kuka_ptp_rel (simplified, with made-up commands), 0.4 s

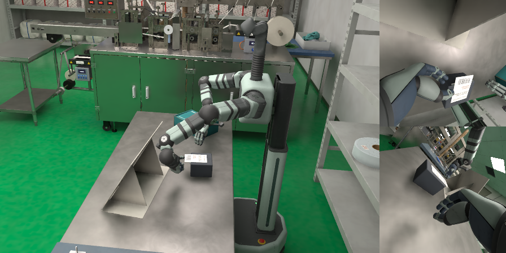R joints 76 27 70 126 7 37 -100, 333 108 859, 13 34 -93, 33 87 37, 8, tips 12 29 105, 17 50 105, 3 49 105, -10 50 102. L joints 105 44 15 49 61 -93 -34, 409 398 912, -44 -89 -11, -17 -4 98, 24, tips 13 -21 105, 20 -58 105, 5 -58 105, -9 -34 56. Torso joints 717. Base. Camera 271 1855 1814, 7 -90 -44, -100 -9 3

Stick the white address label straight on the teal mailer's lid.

R: PTP_REL {A1 0.08, A2 0.01, A3 0.09, A4 0.20, A5 0.15, A6 0.17, A7 0.15}
R: GRIP(7.8)
L: PTP_REL {A1 -9.90, A2 -2.37, A3 3.61, A4 -9.14, A5 -10.00, A6 -7.78, A7 16.11}
L: GRIP(24.1)
